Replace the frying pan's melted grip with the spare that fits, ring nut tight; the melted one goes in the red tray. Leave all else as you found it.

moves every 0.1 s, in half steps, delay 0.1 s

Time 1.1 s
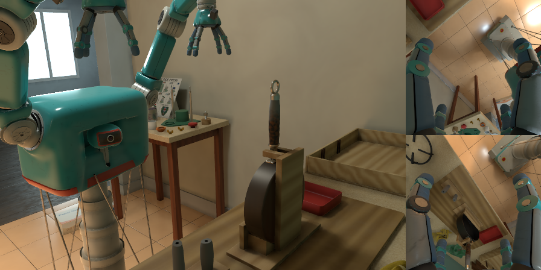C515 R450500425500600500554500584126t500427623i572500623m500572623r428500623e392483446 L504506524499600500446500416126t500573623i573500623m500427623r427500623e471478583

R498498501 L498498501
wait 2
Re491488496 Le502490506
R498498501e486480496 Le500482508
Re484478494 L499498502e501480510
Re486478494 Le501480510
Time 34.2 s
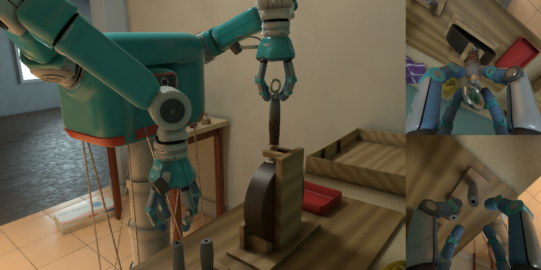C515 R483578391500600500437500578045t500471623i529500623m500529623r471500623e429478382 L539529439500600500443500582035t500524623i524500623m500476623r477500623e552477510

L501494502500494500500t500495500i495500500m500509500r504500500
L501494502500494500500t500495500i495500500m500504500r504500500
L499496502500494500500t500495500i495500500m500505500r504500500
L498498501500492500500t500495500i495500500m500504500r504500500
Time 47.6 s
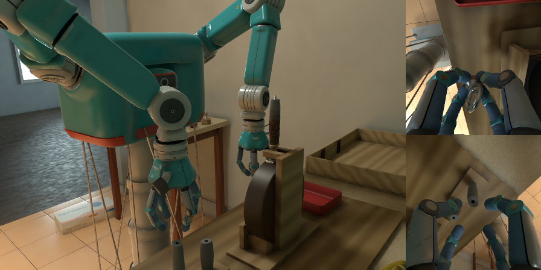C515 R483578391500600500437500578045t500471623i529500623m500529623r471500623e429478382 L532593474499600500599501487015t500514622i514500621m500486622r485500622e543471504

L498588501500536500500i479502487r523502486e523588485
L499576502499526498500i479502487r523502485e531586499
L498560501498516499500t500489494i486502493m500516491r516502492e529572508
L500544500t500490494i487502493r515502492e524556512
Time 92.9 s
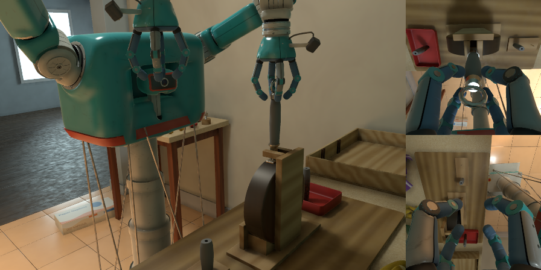C515 R478511407500600500497500600045t500471623i529500623m500529623r471500623e408446399 L540529439500600500510500401034t500524624i524500623m500476623r476500623e551473510

L499498502500396500500
L498496501500396500500e485478500
L498496501500394500500
L499496502500394500500
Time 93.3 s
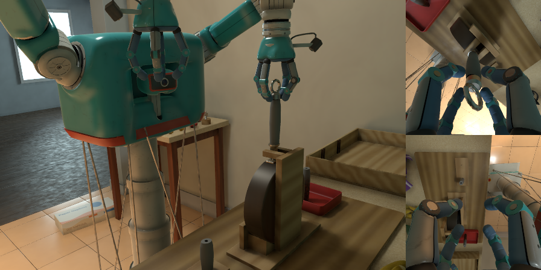C515 R478511407500600500497500600045t500471623i529500623m500529623r471500623e408446399 L540529439500600500578500438034t500524624i524500623m500476623r476500623e549469510

L499498502498396501500
L499498502500396500500
L498496501500394500500
L498496501500394500500
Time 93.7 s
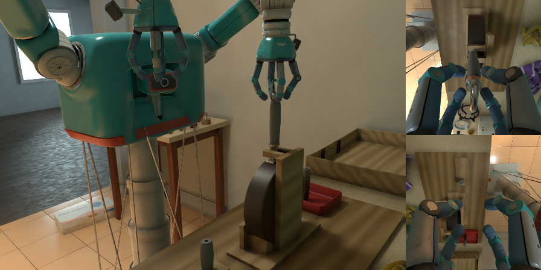C515 R478511407500600500497500600045t500471623i529500623m500529623r471500623e408446399 L540529439500600500599500513034t500524624i524500623m500476623r476500623e546465510

L498496501498402501500
L498498501500440500500
L498498501500478500500
hold
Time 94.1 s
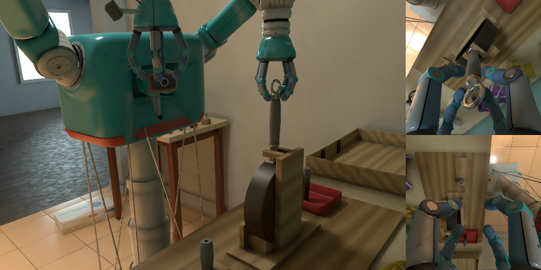C515 R478511407500600500497500600045t500471623i529500623m500529623r471500623e408446399 L539529439500600500576500565034t500524624i524500623m500476623r476500623e543462510

hold
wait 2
L499500502
hold
L501500502
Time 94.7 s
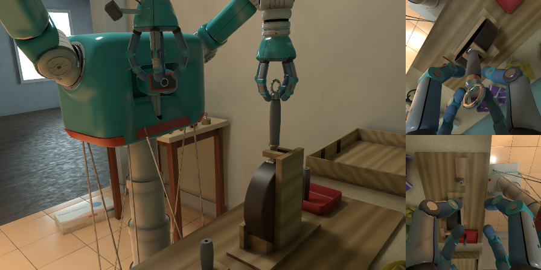C515 R478511407500600500497500600045t500471623i529500623m500529623r471500623e408446399 L540529439500600500576500565034t500524624i524500623m500476623r476500623e543462510

L500498500
hold
hold
L496496501500504500500t500494500i495500500m500505500r505500500
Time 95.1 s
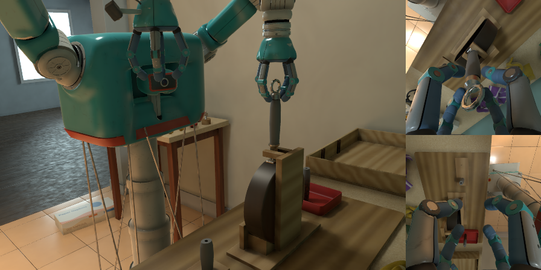C515 R478511407500600500497500600045t500471623i529500623m500529623r471500623e408446399 L540530439500600500576500565034t500524624i524500623m500476623r476500623e543463510

L496494501500506500500
L499494502500506500500t500494500i495500500r506500500
L499496502500506500500t500495500i495500500m500505500r506500500
L498498501500508500500i495500500m500505500
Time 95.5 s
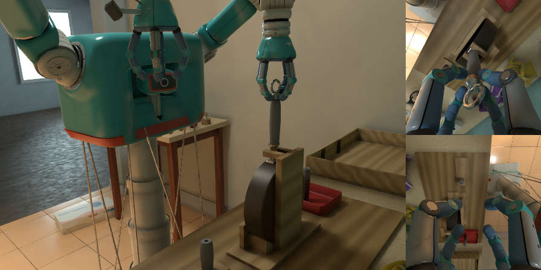C515 R478511407500600500497500600045t500471623i529500623m500529623r471500623e408446399 L540529439500600500578500562024t500517624i519500623m500480623r481500623e543462510

L498498501500512500500t500497499i497500499m500503499r504500499
L498498501500530500500t500492496i490500495m500510495r511500494
L498498501500550500500t500488493i486500492m500514492r515500491
L498496501500572500500t500491495i488500494m500512494r512500493
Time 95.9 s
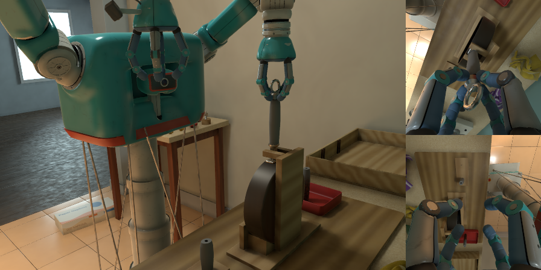C515 R478511407500600500497500600045t500471623i529500623m500529623r471500623e408446399 L540529439500600500588500547017t500515623i516500622m500484622r485500623e544463510

L498496501500592500500t500491495i488500494
L499494502499602498500t500489494i485500492m500515492r515500492
L499494502499602498500t500488493i483500491m500516491r516500491e511510501
L499494502500602500500m500517490
